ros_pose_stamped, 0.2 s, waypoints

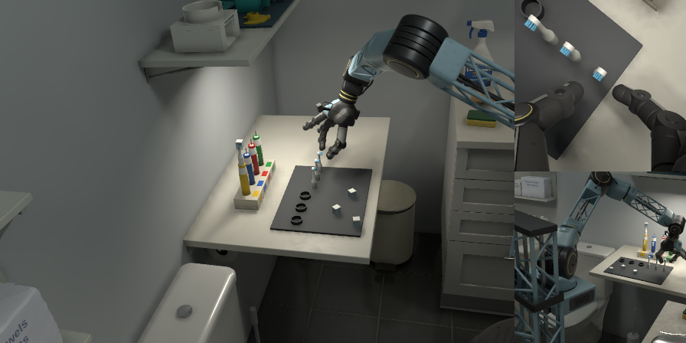R 816 -43 924, 28 32 -90, 81 -59 5, 34, tips 0 -32 176, 30 125 157, 0 25 178, -30 125 157. Base. Camera 35 1268 1800, 55 -65 -52, -81 -58 -12
pose: {position: {x: 0.8155, y: -0.0430, z: 0.9243}, orientation: {x: -0.867, y: -0.448, z: -0.205, w: 0.080}}
gripper: {position: 0.0345}
thumb: {thumb_x: 0.0000, thumb_y: -0.0325, thumb_z: 0.1759}
index: {index_x: 0.0303, index_y: 0.1252, index_z: 0.1566}
middle: {middle_x: 0.0000, middle_y: 0.0253, middle_z: 0.1779}
ring: {ring_x: -0.0303, ring_y: 0.1245, ring_z: 0.1572}
base: {forward: 0.0000, left: 0.0000, turn_left: 0.000}

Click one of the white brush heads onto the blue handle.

pose: {position: {x: 0.8140, y: -0.0453, z: 0.9190}, orientation: {x: -0.866, y: -0.450, z: -0.204, w: 0.079}}
gripper: {position: 0.0259}
thumb: {thumb_x: 0.0000, thumb_y: -0.0292, thumb_z: 0.1754}
index: {index_x: 0.0303, index_y: 0.1226, index_z: 0.1581}
middle: {middle_x: 0.0000, middle_y: 0.0227, middle_z: 0.1769}
ring: {ring_x: -0.0303, ring_y: 0.1236, ring_z: 0.1583}
base: {forward: -0.0001, left: 0.0000, turn_left: 0.000}
